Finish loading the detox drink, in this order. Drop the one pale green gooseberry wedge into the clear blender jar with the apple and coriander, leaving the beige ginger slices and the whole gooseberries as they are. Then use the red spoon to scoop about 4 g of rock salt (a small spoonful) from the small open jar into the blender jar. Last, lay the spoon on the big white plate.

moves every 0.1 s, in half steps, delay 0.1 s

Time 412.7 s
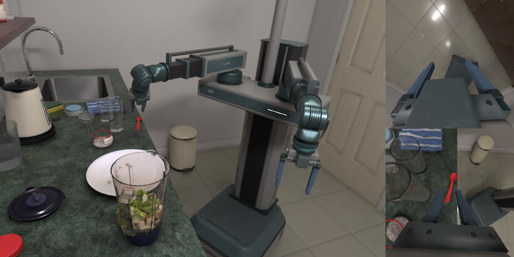C526 R444621531483580557596500529033e473571513 L583634417500600500404500529080e590571441

R501550503e500544500 L499556502e500544500
R501546503e500544500 L500552500e500544500
R501540503e501544496 L502546501e500544500
R502532501e502538494 L501536503e500538500
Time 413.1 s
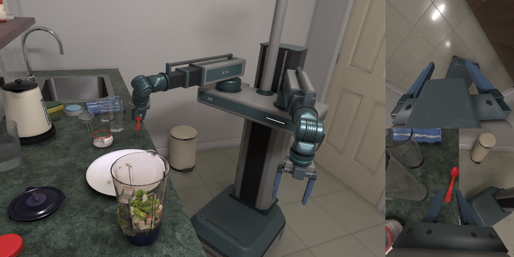C526 R444632531482580558596500529033e473583513 L583645417500600500404500529080e590583441

R502520501e501524496 L501522503e500524500
hold
hold
hold
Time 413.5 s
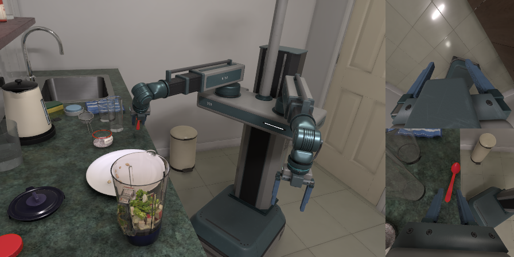C526 R444636531482579559596500529033e473586512 L583649417500600500404500529080e590586441

hold
R501500503 L501500503
R501502503 L501502503
R499504502 L500504500
R500504500 L500504500
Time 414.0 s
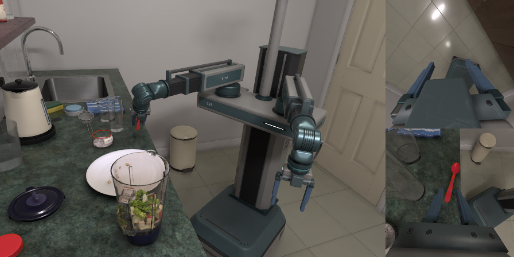C526 R444636531482579559596500529033e473587512 L583650417500600500404500529080e590587441

R502504501 L501504503
R501506503 L501506503
R501506503 L502506501
R501508503 L500508500
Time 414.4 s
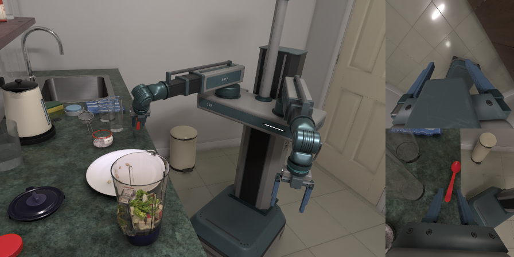C526 R444638531482579559596500529033e473589512 L583651417500600500404500529080e590589441

R502506501 L501508503
R499506502 L501508503
R499506502 L501506503
R501498503e501498503 L499496502e500498500
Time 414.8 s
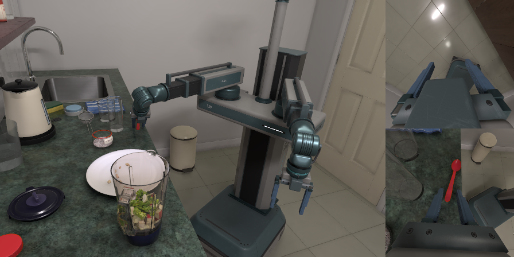C526 R444640531482578560596500529032e473591512 L583653417500600500404500529080e590591441

hold
hold
hold
hold
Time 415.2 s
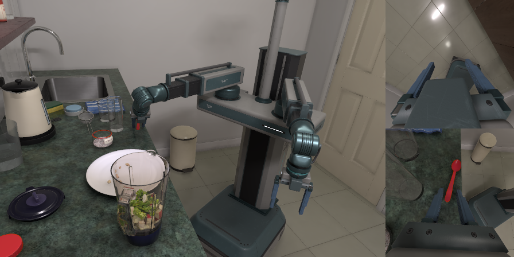C526 R444640531482579559596500529033e473590512 L583653417500600500404500529080e590590441

R502498501500500500468
hold
hold
hold
hold
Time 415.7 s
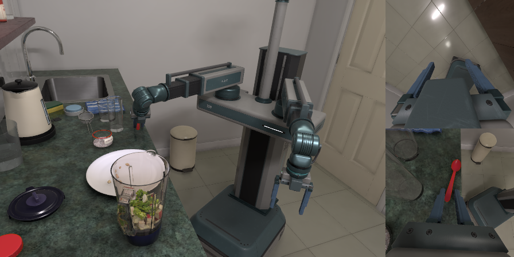C526 R444640531482579559596500529009e473590512 L583653417500600500404500529080e590590441

hold
hold
hold
R502496494501498504500
R504492484500494511500
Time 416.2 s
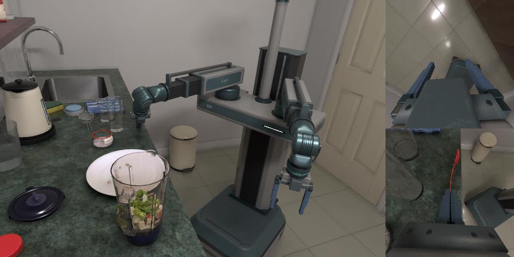C526 R444640531482579559596500529001e473590512 L583653417500600500404500529080e590590441

R506490472498490516500
R507488462496488522500
R508486454493486525500
R508486448490482528500
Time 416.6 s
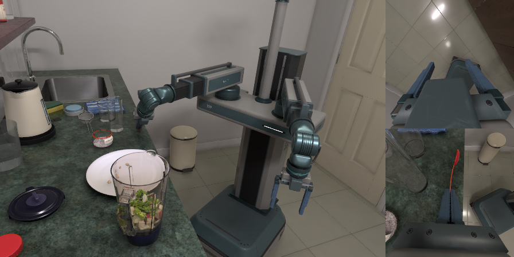C526 R445638524467576556592514536001e484590508 L583653417500600500404500529080e590590441

R509490446484480526500
R510492448481480523500
R509494452478480520500
R508496454477478517500
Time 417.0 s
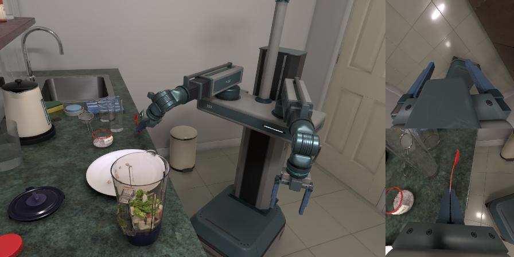C526 R447636512446573541582535546001e496590508 L583653417500600500404500529080e590590441

R507496458474478514500
R506498460473478511500
R505498463472478507500
R503498467473476503500
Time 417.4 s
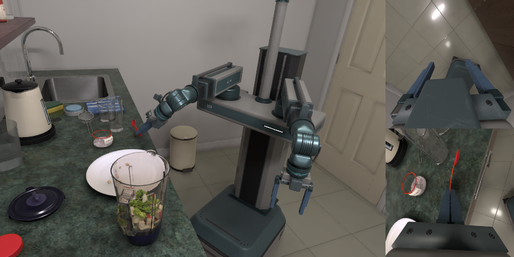C526 R448636503434573517570552549001e504590515 L583653417500600500404500529080e590590441

R503498475478478503500
R502496482481482500500
R502498488487488500500
R501498496494494500500
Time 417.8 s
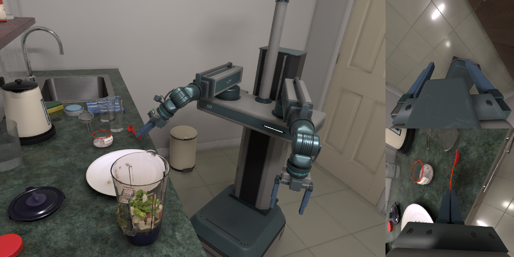C526 R449636497432573496562560550001e505590521 L583653417500600500404500529080e590590441

hold
R501498503
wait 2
R502498501500500500518
hold
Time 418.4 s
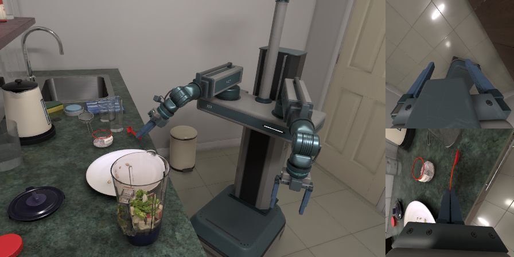C526 R449636497432573494561561550001e505590522 L583653417500600500404500529080e590590441

hold
R499498502
hold
hold
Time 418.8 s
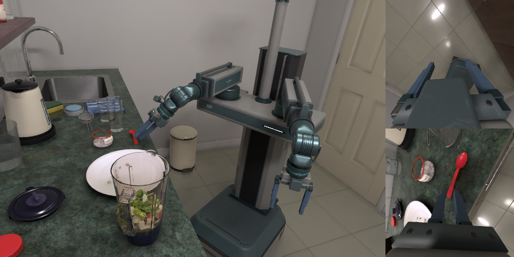C526 R449636497433574494561561550019e505590522 L583653417500600500404500529080e590590441

hold
hold
hold
hold
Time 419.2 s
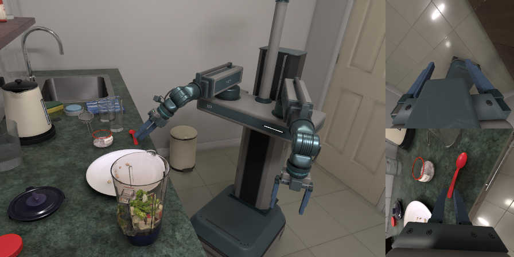C526 R449636497433574494561561550019e505590522 L583653417500600500404500529080e590590441

hold
hold
hold
hold
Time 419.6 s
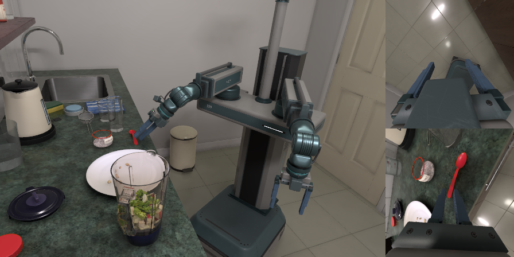C526 R449636497433574494561561550019e505590522 L583653417500600500404500529080e590590441

hold
hold
hold
hold
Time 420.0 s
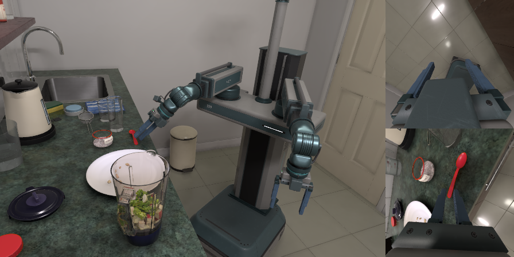C526 R449636497433574494561561550019e505590522 L583653417500600500404500529080e590590441

R501498503502504501500
R501498503506506500500
R500498500513512500500
R497496501519516500500
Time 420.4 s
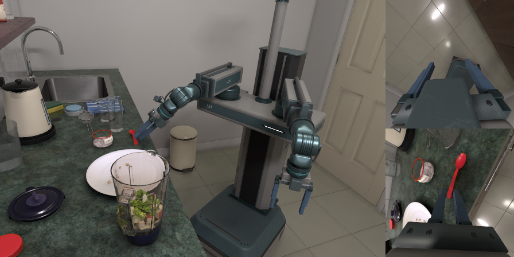C526 R449636497432574501564558550019e505590518 L583653417500600500404500529080e590590441

R497496501524518498500
R499498502525520494511
R497498501526522492500
R497498501527520491500
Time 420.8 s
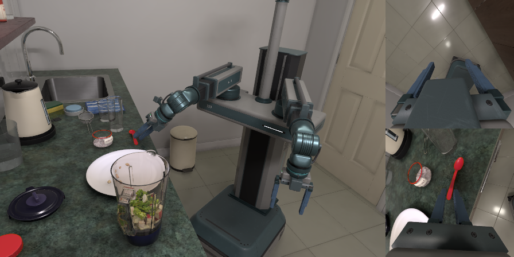C526 R448636497436573524573547550019e501590504 L583653417500600500404500529080e590590441

R497498501526518486500
R497500501523518483500
R497502501522518480500
R499502504519518477500
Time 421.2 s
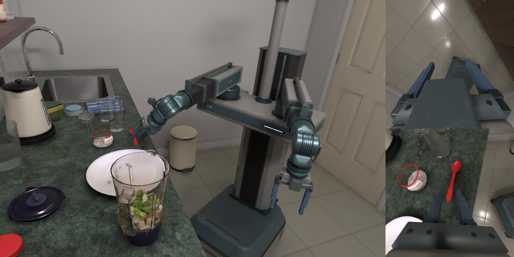C526 R448636497450574545584528547030e492590490 L583653417500600500404500529080e590590441

R497504503516516474500
R497506501512514472500
R499506502509512476500
R501506503506510479500
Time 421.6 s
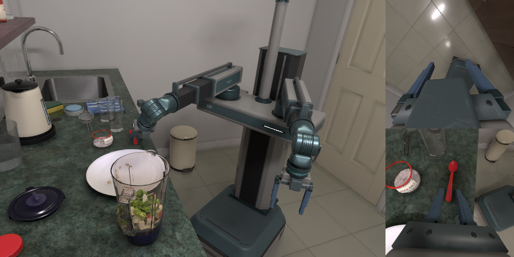C526 R447638497470576557592507539030e480590482 L583653417500600500404500529080e590590441

R501504503501508485500
R499502502500504494500
hold
R501498503
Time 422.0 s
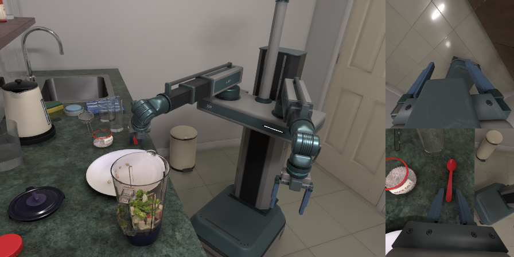C526 R447639497477578559593500536030e476590481 L583653417500600500404500529080e590590441

R501498503500500500500
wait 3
R499500502 L502500501
R501504503 L502504501
R502506501 L501504503
R501498503 L501496503
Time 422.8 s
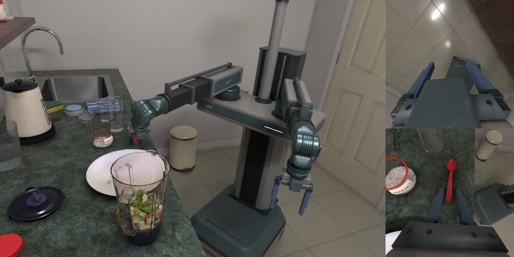C526 R447639497477577559593500536029e476591481 L583654417500600500404500529080e590591441

hold
L500496500
hold
hold
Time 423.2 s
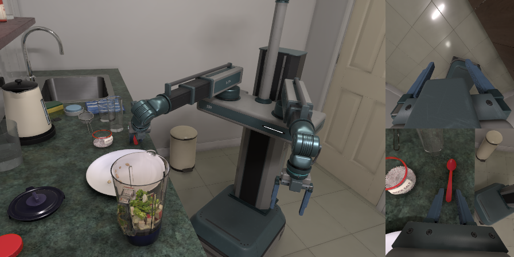C526 R447639497477578559593500536030e476591481 L583653417500600500404500529080e590591441

R499498502500500500470
R497498501
hold
hold
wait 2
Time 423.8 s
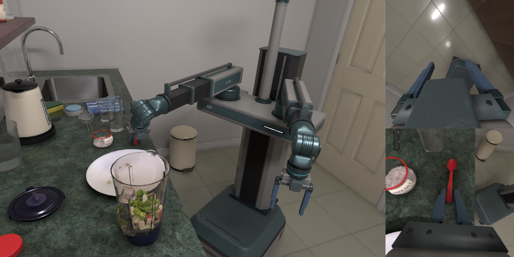C526 R447639497477578559593500536013e475591481 L583653417500600500404500529080e590591441

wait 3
R502494501 L501494503
R502486501e501490498 L501488503e500490500
R501476503e500478500 L501476503e500478500
R499464502e499466502 L501464503e500466500
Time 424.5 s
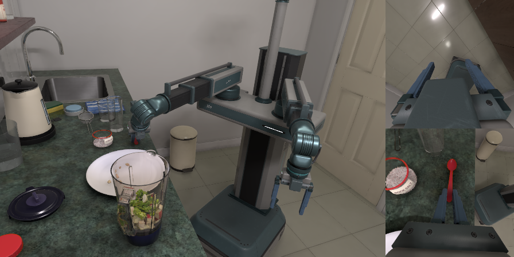C526 R447638496477577559593500536013e476588481 L583652417500600500404500529080e590588441

R499452502e501460498 L501452503e500460500
R501444503e502456494 L500444500e501456498
R501440503e503456492 L500438500e499456497
R501444503e501456496 L499440502e500456500
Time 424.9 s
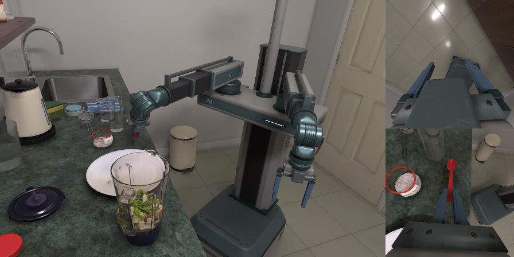C526 R447628497477577560593500536013e476579480 L583643417500600500404500529080e590579441

R501444503e501456498 L501440503e500456500
R501446503e500456500 L501440503e500456500
R499444502e501456498 L501438503e500456500
R499446502e500456500 L501440503e500456500
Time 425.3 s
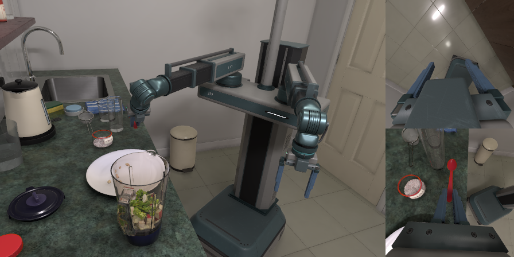C526 R447618496477576560593500536013e476569480 L583633417500600500404500529080e590569441

R501444503e501456498 L501438503e500456500
R501446503e502456501 L501440503e500456500
R501446503e500456500 L501440503e500456500
R501448503e500456500 L502440501e500456500
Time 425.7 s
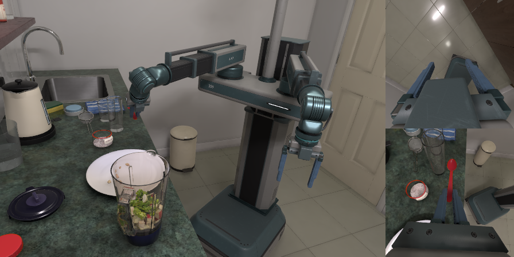C526 R447608496476576560593500536013e476559480 L583623417500600500404500529080e590559441

R501446503e500456500 L502440501e500456500
R501446503e500456500 L499440502e500456500
R501448503e500456500 L499442502e500456500
R501454503e499456504 L501448503e500456500
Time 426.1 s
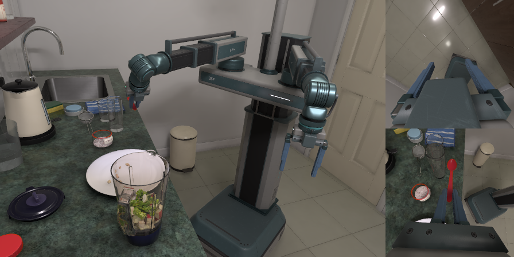C526 R447598496477576560593500536013e476549480 L583613417500600500404500529080e590549441

R501464503e498462506 L501460503e500462500
R501478503e499478504 L501476503e500478500
hold
hold
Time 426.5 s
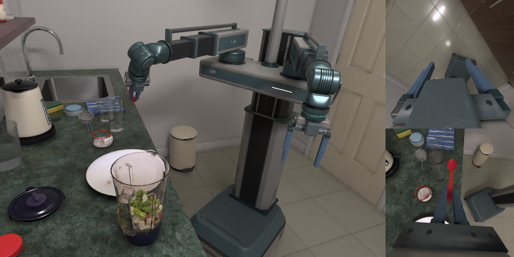C526 R447592497477577559593500536013e475543481 L583606417500600500404500529080e590543441

R499506497494500498500
R496512494489498496500
R490520488483496494500
R487528483476496491500
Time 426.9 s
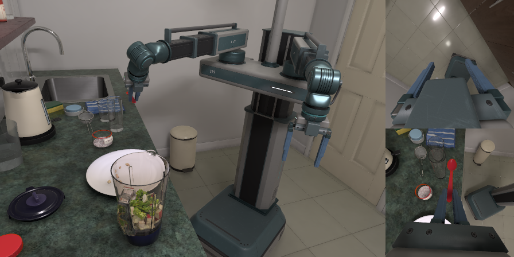C526 R446595495478581555593500537013e474544482 L583607417500600500404500529080e590544441

R483532481471496487500
R481532481467494486500
R480528480467494486500
R479524482467494486500
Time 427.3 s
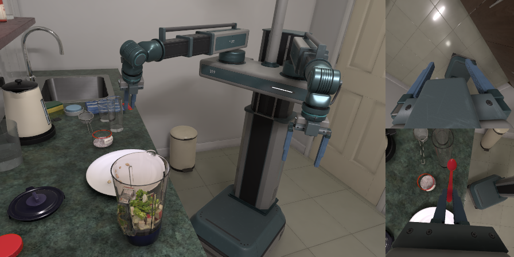C526 R443601491484591538592500540013e468544487 L583607417500600500404500529080e590544441

R476518483467494486500
R476514485467496486500
R474508489467496486500
R474504490467494486500
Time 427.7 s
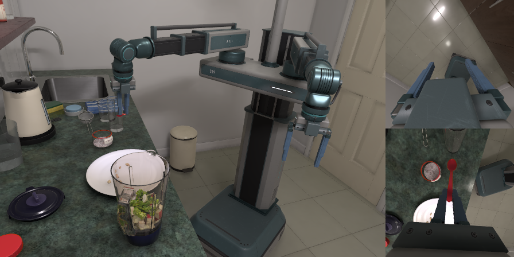C526 R437606487495599511590500543013e457544499 L583607417500600500404500529080e590544441

R474498490467494484500
R474492490467494484500
R471488492467494484500
R470482495468494482500
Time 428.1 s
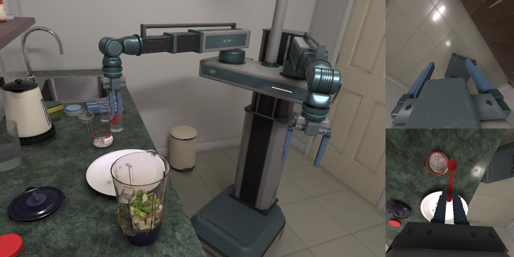C526 R431606484507599487588501547013e445544510 L583607417500600500404500529080e590544441

R468476495468494482500
R468472495468496482500
R474472497473496486500
R477474498479496488500
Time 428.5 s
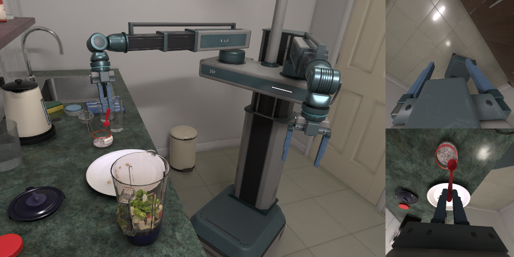C526 R424601482520591465586500551013e431544519 L583606417500600500404500529080e590544441

R487480500486498491500
R494488500493498495500
hold
hold
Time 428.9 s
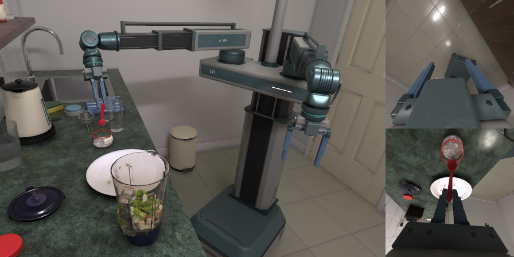C526 R421598482526587457585500552013e427544521 L583606417500600500404500529080e590544441

R501496503
hold
R501498503
R502506501e500510500 L501508503e500510500
R502522501e500526500 L501524503e500526500
R502538501e501538498 L502540501e500538500
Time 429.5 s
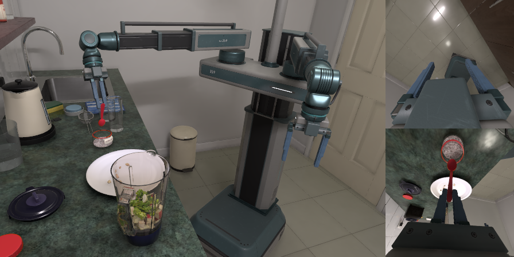C526 R421600482526587457585500552013e427546521 L583608417500600500404500529080e590546441

R501548503e501544496 L502550501e500544500
R501552503e503546497 L502554501e500546500
R501548503498500499500e501544498 L501552503e500544500
R502538501e499544504 L501542503e500544500
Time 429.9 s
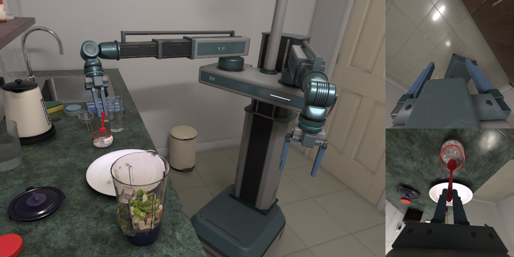C526 R421610482525587459585500552013e427556521 L583618417500600500404500529080e590556441

R502522501e499528504 L501526503e500528500
hold
hold
hold
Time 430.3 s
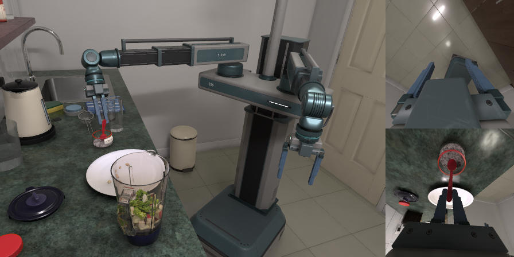C526 R421615482526587457585500552013e427560521 L583623417500600500404500529080e590560441

hold
hold
R503500497502500501500
R505504493505500504500
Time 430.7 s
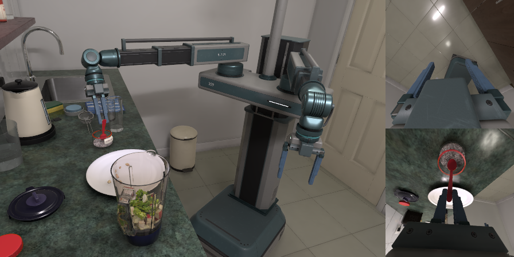C526 R421614482526587457585500552013e427560521 L583623417500600500404500529080e590560441

R506512489512500509500
R508516490517500511500
R504516495519502511500
R502514501517500511500
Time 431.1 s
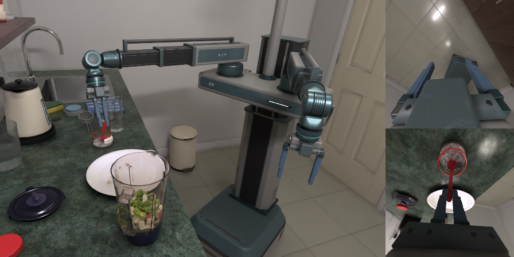C526 R422618479520592466585500552013e431560514 L583623417500600500404500529080e590560441

R498510506516500510500
R497508508514500509500
R496506511512500509500
R495504513512500507500
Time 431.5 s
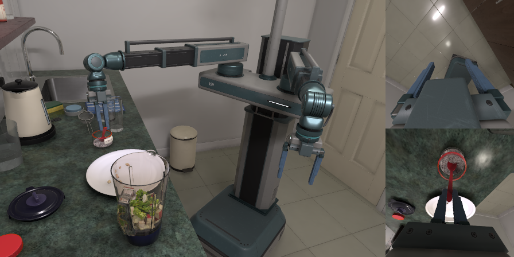C526 R421620480514596476585500552013e433560510 L583623417500600500404500529080e590560441

R493504514512500507500
R493504512512500509500
R498502506512500509500
R503502499514500509500
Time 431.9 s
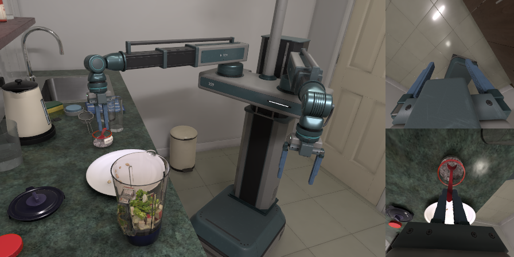C526 R420622483509598485585500552013e435560507 L583623417500600500404500529080e590560441

R506502494516500510500
R507500492516500510500
R508498490517500511500
R509496488521500512500
